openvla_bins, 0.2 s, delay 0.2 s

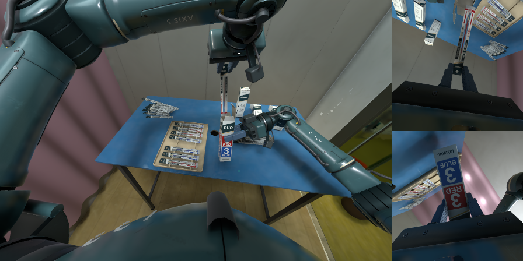R 110 19 481, -94 33 11, 2 38 -92, 42. L 83 -182 381, -1 3 100, -100 10 -1, 22. Base. Camera 473, 0 -72 -70

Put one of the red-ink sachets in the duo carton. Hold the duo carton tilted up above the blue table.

128 128 128 128 128 128 94 128 128 128 128 128 128 45 128 128 128
